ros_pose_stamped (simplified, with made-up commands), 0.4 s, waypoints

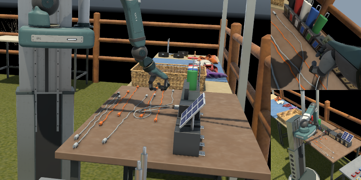R -46 549 89, -15 1 -99, 5 100 0, 10, tips 18 29 106, 17 65 108, 6 43 74. Base. Camera 1790 -7 498, -95 23 -21, 22 97 4
pose: {position: {x: -0.0457, y: 0.5491, z: 0.0888}, orientation: {x: -0.024, y: -0.997, z: -0.004, w: 0.077}}
gripper: {position: 0.0097}
thumb: {thumb_x: 0.0179, thumb_y: 0.0293, thumb_z: 0.1064}
index: {index_x: 0.0175, index_y: 0.0649, index_z: 0.1076}
middle: {middle_x: 0.0065, middle_y: 0.0430, middle_z: 0.0738}
base: {forward: 0.0000, left: 0.0000, turn_left: 0.000}

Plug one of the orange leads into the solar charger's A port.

pose: {position: {x: -0.0468, y: 0.5490, z: 0.0889}, orientation: {x: -0.024, y: -0.997, z: -0.004, w: 0.077}}
gripper: {position: 0.0100}
index: {index_x: 0.0171, index_y: 0.0646, index_z: 0.1075}
middle: {middle_x: 0.0065, middle_y: 0.0435, middle_z: 0.0736}
base: {forward: -0.0973, left: 0.0009, turn_left: -0.023}
